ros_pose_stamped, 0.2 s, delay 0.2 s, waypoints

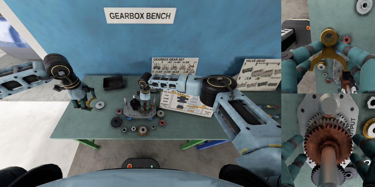R 503 -27 151, -1 0 -100, -100 0 1, 76, tips 18 -46 131, 19 46 131, -19 46 131, -19 -46 131. L 392 272 320, 1 0 -100, 100 0 1, 15, tips 19 16 129, 19 -15 128, -19 -37 131, -19 38 131. Base. Head 0 52. Camera 130 2 728, 62 0 -78, 0 -100 0
right_pose: {position: {x: 0.5031, y: -0.0269, z: 0.1512}, orientation: {x: 0.708, y: -0.706, z: 0.000, w: 0.004}}
right_gripper: {position: 0.0756}
right_thumb: {thumb_x: 0.0182, thumb_y: -0.0459, thumb_z: 0.1315}
right_index: {index_x: 0.0186, index_y: 0.0459, index_z: 0.1308}
right_middle: {middle_x: -0.0186, middle_y: 0.0459, middle_z: 0.1308}
right_ring: {ring_x: -0.0186, ring_y: -0.0457, ring_z: 0.1310}
left_pose: {position: {x: 0.3920, y: 0.2720, z: 0.3199}, orientation: {x: 0.707, y: 0.708, z: 0.002, w: 0.002}}
left_gripper: {position: 0.0148}
left_thumb: {thumb_x: 0.0188, thumb_y: 0.0164, thumb_z: 0.1286}
left_index: {index_x: 0.0186, index_y: -0.0147, index_z: 0.1282}
left_middle: {middle_x: -0.0186, middle_y: -0.0370, middle_z: 0.1310}
left_ring: {ring_x: -0.0186, ring_y: 0.0383, ring_z: 0.1310}
base: {forward: 0.0000, left: 0.0000, turn_left: 0.000}
head: {pan: 0.001, tilt: 0.899}

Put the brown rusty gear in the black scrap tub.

right_pose: {position: {x: 0.5036, y: -0.0271, z: 0.1483}, orientation: {x: 0.707, y: -0.707, z: -0.001, w: 0.001}}
right_gripper: {position: 0.0530}
right_thumb: {thumb_x: 0.0182, thumb_y: -0.0346, thumb_z: 0.1309}
right_index: {index_x: 0.0186, index_y: 0.0329, index_z: 0.1308}
right_middle: {middle_x: -0.0186, middle_y: 0.0329, middle_z: 0.1308}
right_ring: {ring_x: -0.0186, ring_y: -0.0334, ring_z: 0.1310}
left_pose: {position: {x: 0.3926, y: 0.2723, z: 0.3207}, orientation: {x: 0.707, y: 0.708, z: 0.002, w: 0.002}}
left_gripper: {position: 0.0001}
left_thumb: {thumb_x: 0.0188, thumb_y: 0.0138, thumb_z: 0.1273}
left_index: {index_x: 0.0186, index_y: -0.0105, index_z: 0.1270}
left_middle: {middle_x: -0.0186, middle_y: -0.0150, middle_z: 0.1271}
left_ring: {ring_x: -0.0186, ring_y: 0.0158, ring_z: 0.1270}
base: {forward: 0.0001, left: -0.0002, turn_left: 0.000}
head: {pan: 0.001, tilt: 0.891}
